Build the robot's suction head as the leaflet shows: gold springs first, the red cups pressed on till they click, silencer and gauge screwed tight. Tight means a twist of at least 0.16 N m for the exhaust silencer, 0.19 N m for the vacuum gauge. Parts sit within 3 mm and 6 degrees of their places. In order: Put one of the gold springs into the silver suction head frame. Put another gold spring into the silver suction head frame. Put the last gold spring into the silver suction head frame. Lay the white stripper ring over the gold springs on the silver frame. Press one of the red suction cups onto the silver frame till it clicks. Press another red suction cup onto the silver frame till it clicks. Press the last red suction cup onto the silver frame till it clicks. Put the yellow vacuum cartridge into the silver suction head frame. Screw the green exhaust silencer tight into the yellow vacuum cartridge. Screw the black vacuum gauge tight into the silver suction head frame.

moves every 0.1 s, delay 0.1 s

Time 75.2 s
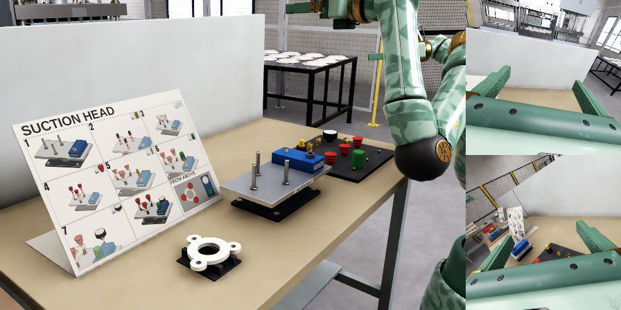C520 R614543595401507485487522597110e730573620 L541506503435507576576504565110e585565428

hold
B500502501
B499506503
B497513507
L499500498 B496519510
B495525513
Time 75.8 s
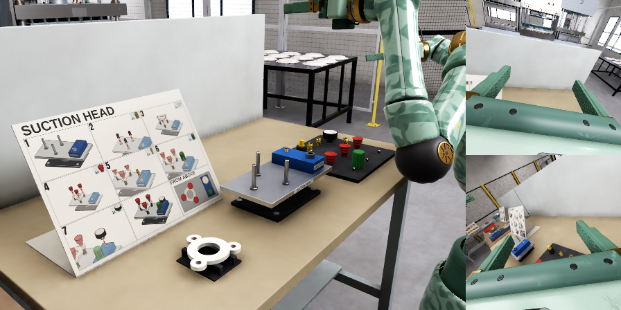C520 R611543591402507483485522596110e727573618 L539506498434507575575504566110e584565424

B494530516
R500499499 B492535519
B491539521
B491543523
B491545524
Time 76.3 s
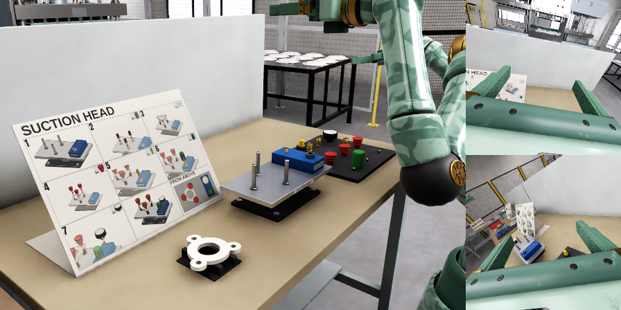C520 R591543567403507475478522595110e704573602 L527506469428507569570504572110e577565398

B490547525
B489548525
B490547525
B490546525
B490544524
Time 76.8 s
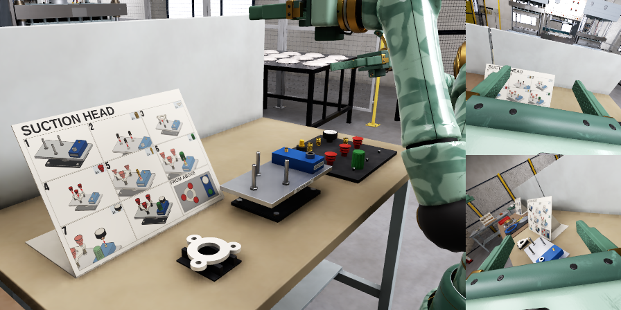C520 R572543539406507467470522593110e684573586 L516506436423507563563504577110e573565373

B491541522
B492537520
B493533518
B495528515
B496523512
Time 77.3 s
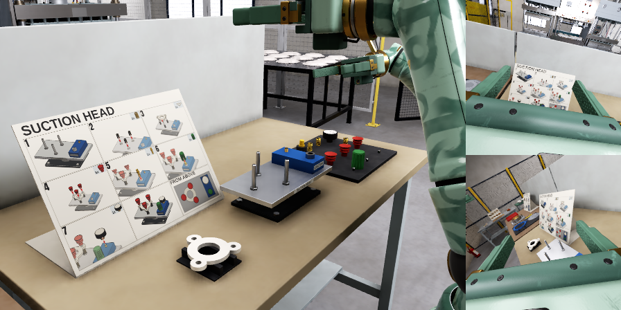C520 R557543513409508460463522590110e664573568 L509506406418507557557504582110e571565346

B496517509
B498510505
hold
hold
hold
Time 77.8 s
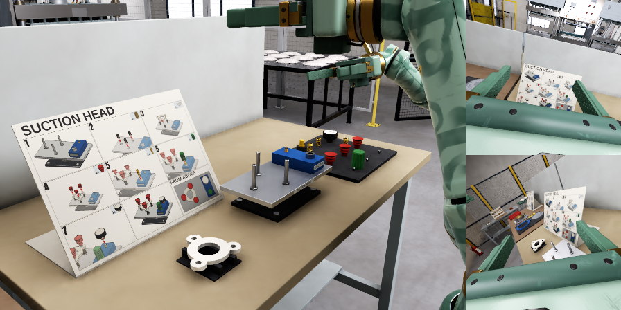C520 R553543505410507458461522589110e657573561 L508506397417507555555504583110e571565336

hold
hold
hold
R500500501 L500500501
R501503504500501498500 L497505502499500498500
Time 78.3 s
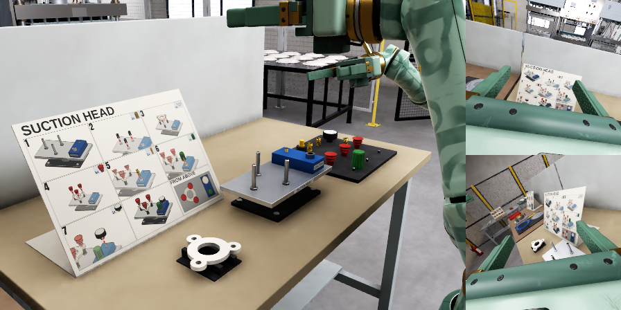C520 R553543505410507458460522589110e657573561 L508506397417507555555504583110e571565336

R501507509500503496500 L492512503498499496500
R500512515501505494500 L487518506497498495500
R500516520501507492500 L484523509497498493500
R500520526501509489500 L479530511496497490500
R501524530501510487500 L475537512495497488500
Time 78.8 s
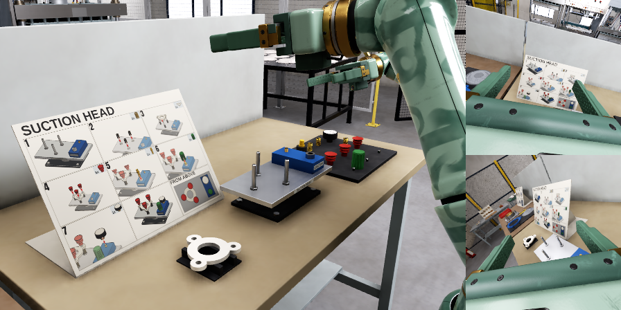C520 R553551515407520468474526593110e661571563 L500518401417520551553502585110e570563335

R501526533501510486500 L473540513494497488500
R501528535501511486500e506493505 L472542514494496487500
R502528535501512485500e504495503 L471542515494496486500
R502528534501512485500 L471542514494496487500
R502527535502511485500 L475543514494496487500
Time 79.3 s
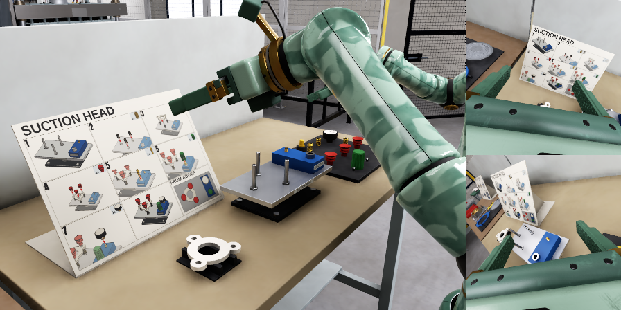C520 R554564532411543486498528596110e664568565 L486538408421543544548499588110e565554334

R503528535502511485460 L479544515493497486500
R503527535501511485460 L484544515493497487500
R504528535501512485460 L490545514494496487500
R504527534502512485466 L497547513494496487500
R504526534502511485500 L503547512494496487500e476432524
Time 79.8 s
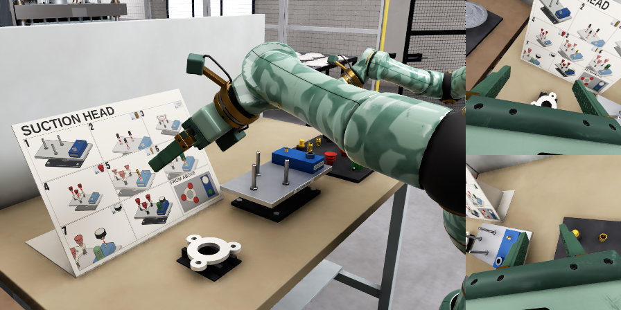C520 R555580551425566505526522594040e663564568 L477564416432566532542498591110e553532336

R504526535501511485500 L509550513494497486500
R504526534501512486500 L512552515494497486500
R504525532502511486500 L513550515495497487500
R505523530502510486500 L514546514495497488500
R505520526501509488500 L512539511496498489500
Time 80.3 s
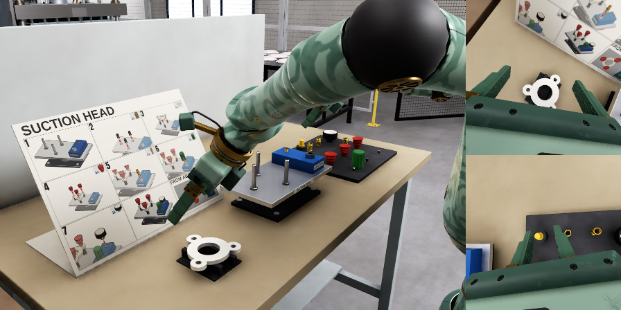C520 R557595571451584522551508586036e655561568 L482593423451585519534499594110e536508357

R503516521501508491500 L510531509496499491500
R503512516501506493500 L508523506497499493500
R502508511501504495500 L506517504498499495500
R502503505 L503508502
R501500501 L502502501
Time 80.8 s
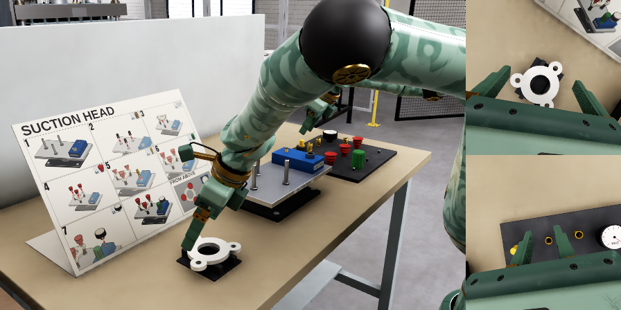C520 R558601579463589527559500581036e650561567 L485605426460591513532500595110e531510367

hold
hold
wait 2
L500499499
R500499499
hold
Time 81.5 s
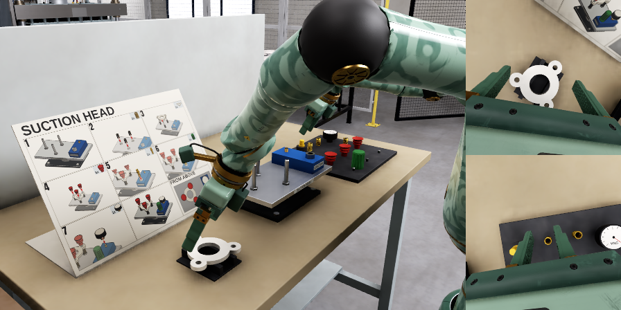C520 R558601579463589527559500581036e650561567 L485605426460591513532500595110e531510367

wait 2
R503502498
R506504497
R507507497
R507511498
R505516498500500499500
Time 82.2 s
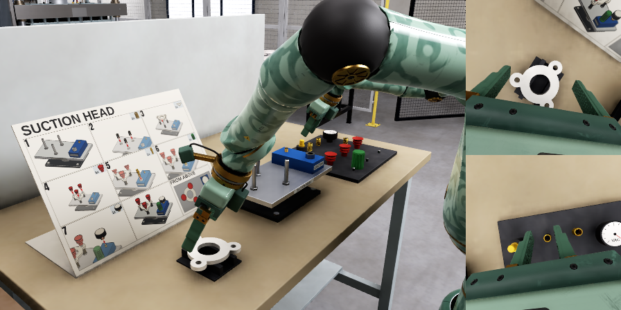C520 R560604578463589527559500581036e653562567 L485605426460591513532500595110e531510367

R503517498
R502516499
R502513500e502509496
R501509500
R500505500
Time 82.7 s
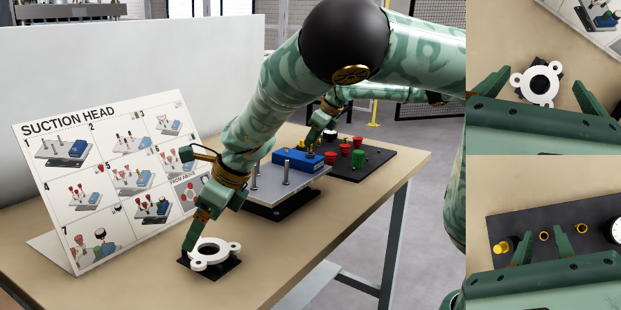C520 R562612577464589527559500581036e653566565 L485605426460591513532500595110e531510367

hold
R500500499
R501500499500500500476
hold
hold
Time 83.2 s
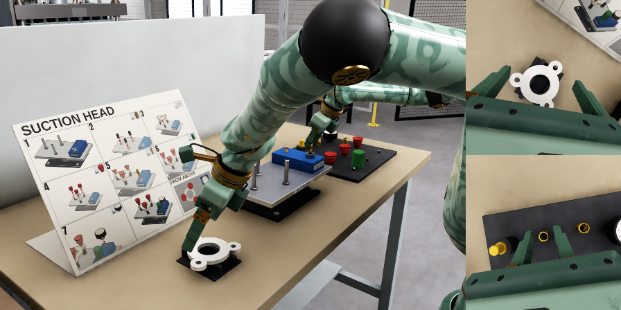C520 R562613577464589527559500581016e654567565 L485605426460591513532500595110e531510367

hold
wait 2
R500493500
R500486500
R499478497
R497473493500499500500
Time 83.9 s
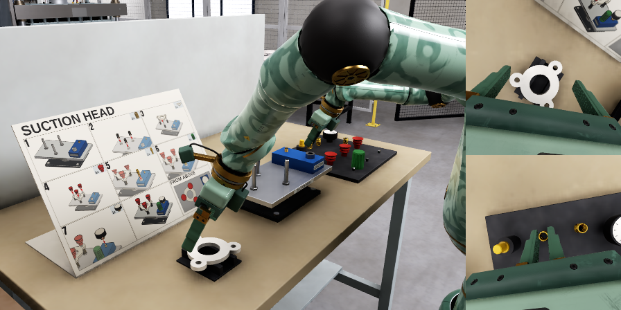C520 R562610577464589527559500581016e653566565 L485605426460591513532500595110e531510367

R493471484500496500500
R488473475500494500500
R483477466500493500500
R479481458499491500500
R478485454500490500500
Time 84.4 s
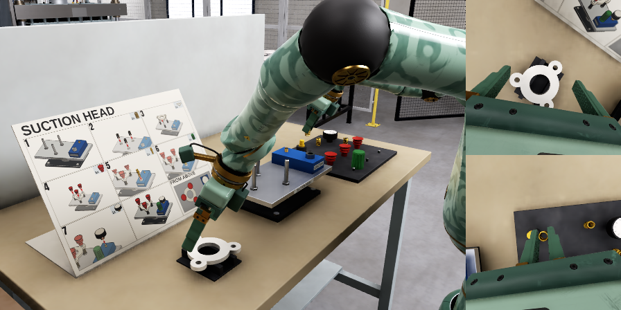C520 R556596566462589524553500585016e647561566 L485605426460591513532500595110e531510367

R478487453500489500500
R477488453500489500500
R477489453500490500500
R478490453499490500500
R478490453499489500500e470499480
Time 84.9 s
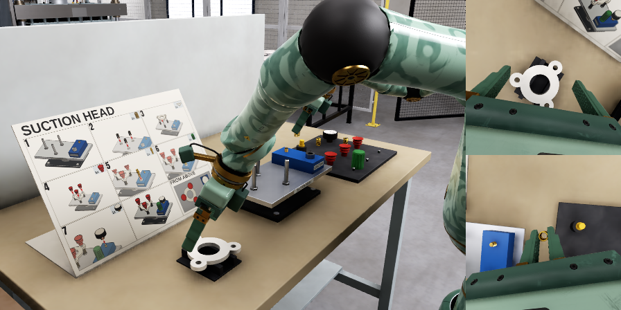C520 R544589541458589516535499594016e631560559 L485605426460591513532500595110e531510367

R478489453500489500500e469498477
R477489452500489501500
R478490452500490501500
R478490453500490501500
R478491453500489500500
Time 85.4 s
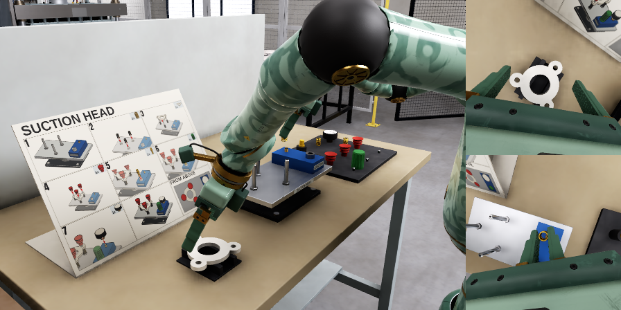C520 R530584512456589506514500599016e611557544 L485605426460591513532500595110e531510367

R478491452500489500500
R478493452500490501500
R478495453499490501500
R479498456499490501500
R481500461500491501500
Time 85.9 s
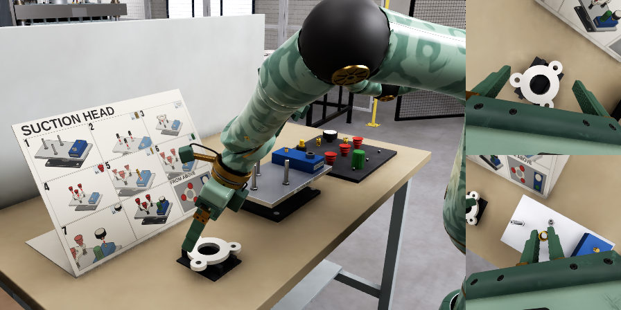C520 R519581488456590498496500600016e600552529 L485605426460591513532500595110e531510367

R486501470500493501500
R491501480500496501500
R496501490499498501500 L501499500
hold
hold
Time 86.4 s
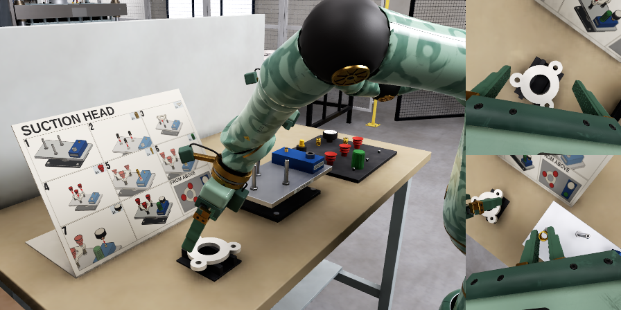C520 R513581474456589493485500599016e595550517 L485605426460591513532500595110e531510367

hold
hold
hold
R499500501
R498502501
R498503500
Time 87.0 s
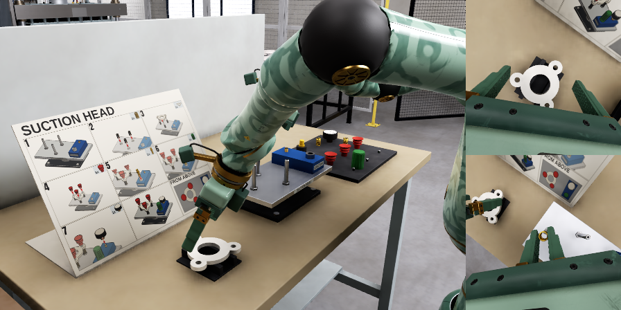C520 R512582474456589493485501599016e595550517 L485605426460591513532500595110e531510367

R498505500
R498506501
R498508500
R499512500
R500516500
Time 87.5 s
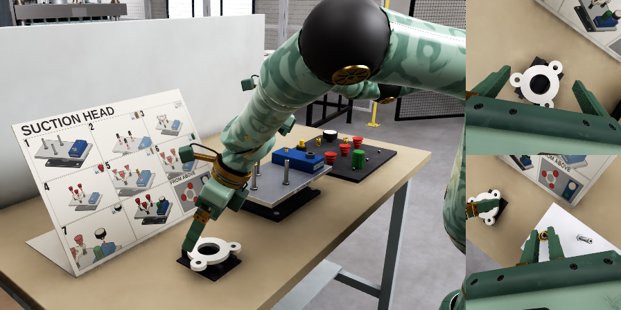C520 R511585474456589493485500599016e595551516 L485605426460591513532500595110e531510367

R501520500
R501522500
R501520500
R501517500
R500511500
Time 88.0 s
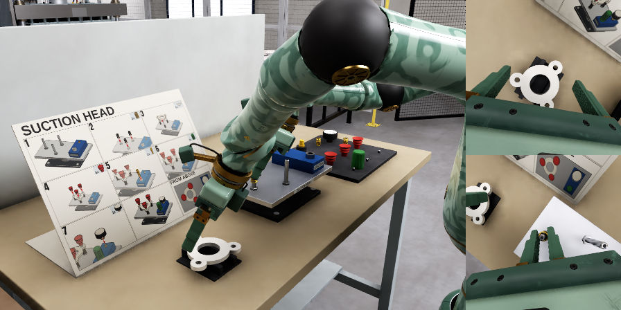C520 R511597474456589493485500599015e597557515 L485605426460591513532500595110e531510367

R500506500500500500521
hold
hold
hold
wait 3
R501492500
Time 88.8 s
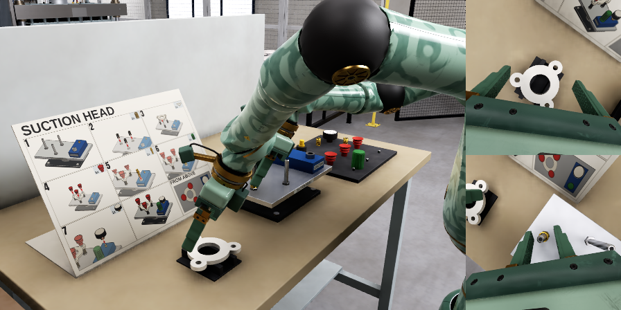C520 R511599474456589493485500599036e597557515 L485605426460591513532500595110e531510367

R501483500
R502473502
R503467506501502500500
R508470514501504500500
R513476524500507500500
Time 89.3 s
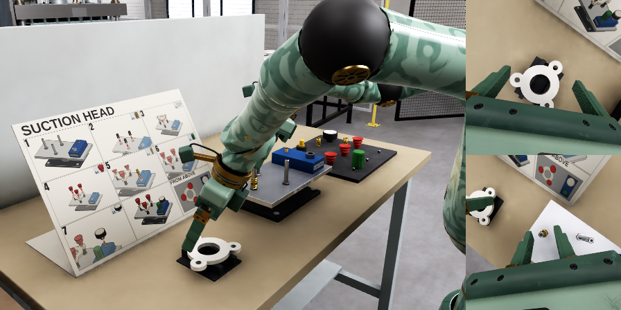C520 R513585477455589495488500599036e596552519 L485605426460591513532500595110e531510367

R518487535499510500500
R522495544500513499500e517509532
R525501548500514499500
R527504549500514499500
R527504550500515499500
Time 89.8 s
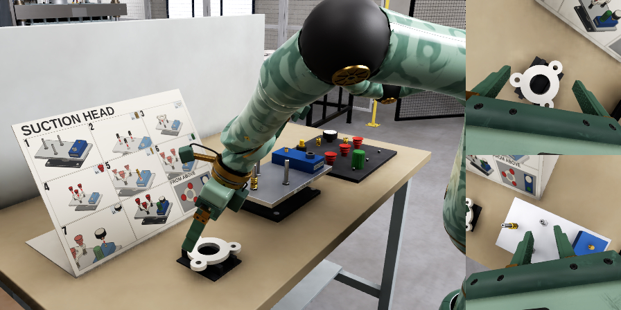C520 R524582501455589504511500599036e606556537 L485605426461591513532500595110e531510367

R526505550500515499500
R526506549500515499500
R527507550500515499500
R527508550500515499500
R527509549500514499500e530505522
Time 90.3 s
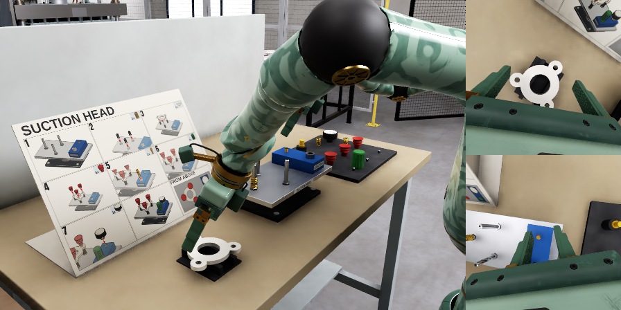C520 R537585525458589515535501594036e617557550 L485605426460591513532500595110e531510367

R527509549500514499500e531506519
R527509549501515500500
R527510549501515500500
R527511548500514499500
R526511548500514499500
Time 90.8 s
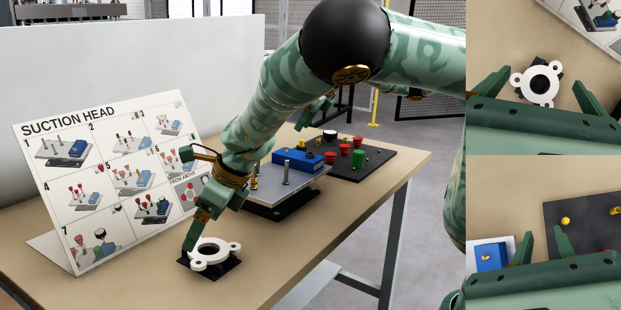C520 R552591555464589527561500579036e638559563 L486605426460591513532500595110e531510367

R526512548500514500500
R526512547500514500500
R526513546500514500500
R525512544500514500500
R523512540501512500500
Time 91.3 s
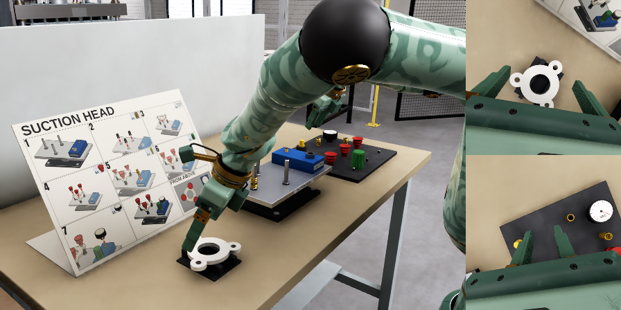C520 R566598580473590535580501560036e652559568 L486605426460591513532500595110e531510367

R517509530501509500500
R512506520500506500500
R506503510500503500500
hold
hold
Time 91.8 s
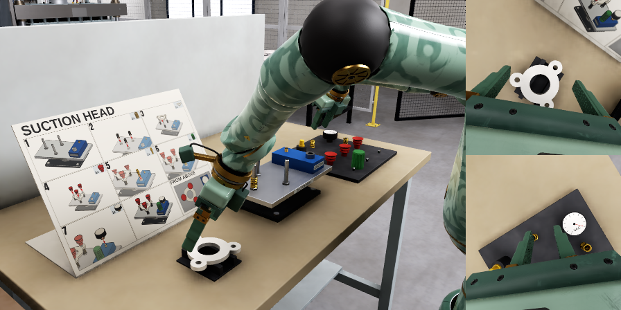C520 R572601590476589538585500552036e656559569 L486605426460591513532500595110e531510367

hold
R495498495
R489498490
R484499486
R482499485
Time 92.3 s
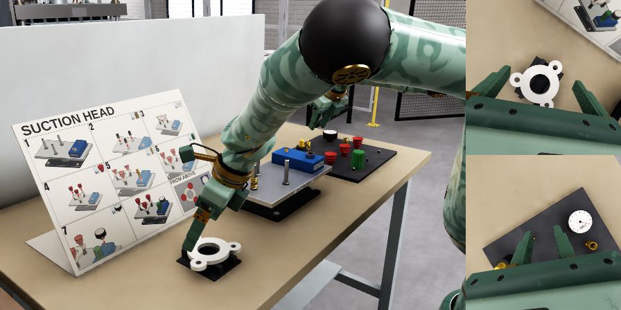C520 R567600586476589538585500552036e652559568 L486605426460591513532500595110e531510367

R483499486
R486500488
R493500493
hold
hold
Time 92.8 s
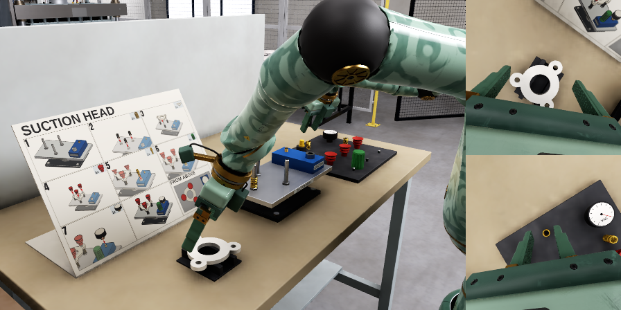C520 R561600581476589538585500552036e646560566 L485605426460591513532500595110e531510367

hold
hold
R500505501
R500511501
R501517501
R501519501
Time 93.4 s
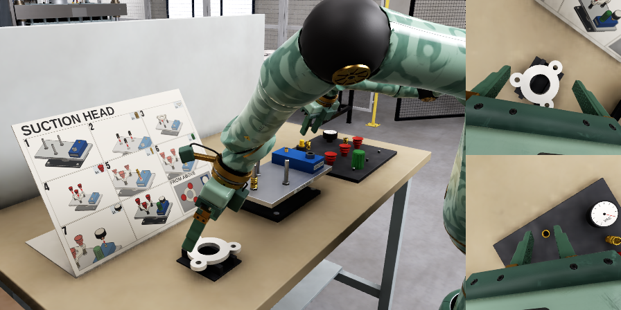C520 R561604582476589538585500552036e646561566 L486605426460591513532500595110e531510367

R500519501
R500517500
R500512500
R501506499
R501503499
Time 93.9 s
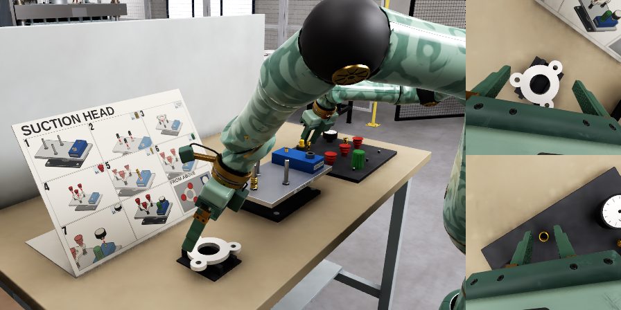C520 R561613582476589538585500552036e646565564 L485605426460591513532500595110e531510367

hold
hold
R500499500500500500476
hold
hold
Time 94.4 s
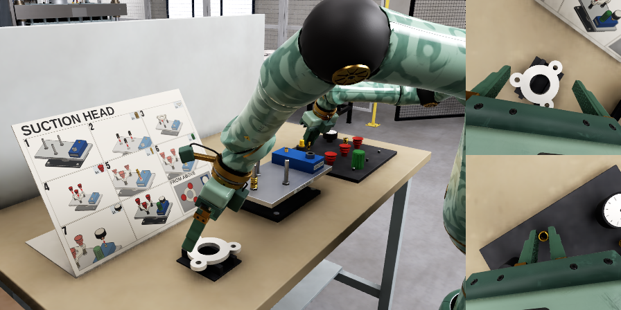C520 R561613582476589538585500552016e646565564 L485605426460591513532500595110e531510367

hold
hold
R501499500500500500496
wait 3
R500493499
R500485499
R498477496500499500500
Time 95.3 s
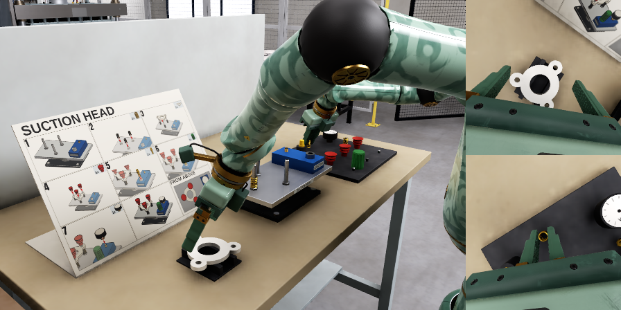C520 R561610582476589538585500552016e646564564 L485605426460591513532500595110e531510367

R495473491500497500500
R489472481500493500500
R484474471500490500500
R479478462500487500500
R475482456500485500500
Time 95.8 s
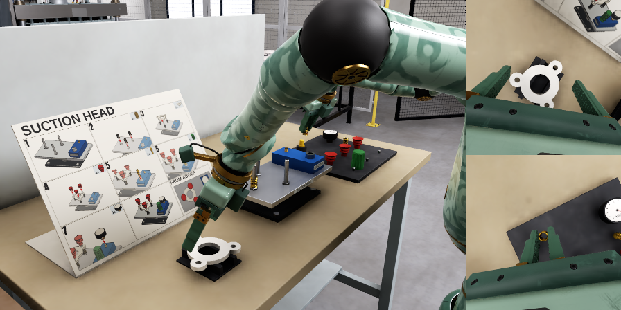C520 R554596570471589534576500565016e640560564 L486605426460591513532500595110e531510367

R474485452500484500500e474501487
R474486452500483500500
R474487451500483500500
R473488451500483500500
R473489451500483500500
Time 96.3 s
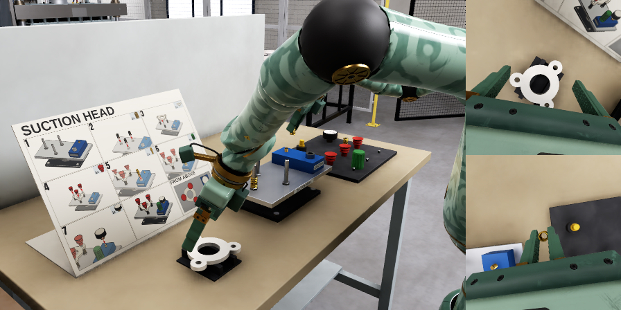C520 R541590546463589525555500583016e628559558 L486605426460591513532500595110e531510367

R474489451500483501500
R474490451500483501500
R474490451500483501500
R474491451499483500500
R474491451499483500500
